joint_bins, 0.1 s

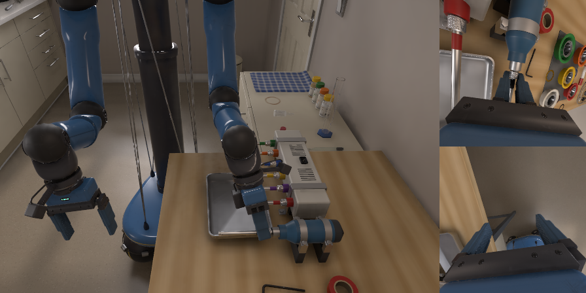R joints 3 34 87 8 -108 -166, 652 -212 956, 22 13 -97, -21 -96 -18, 94. L joints -8 35 75 -14 -84 -91, 729 176 935, 47 17 -87, 88 -18 44, 17. Torso joints 660. Camera 1108 -27 1520, -76 19 -62, 23 97 1

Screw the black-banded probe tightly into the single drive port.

128 128 128 128 128 128 255 128 143 104 127 117 125 0 128
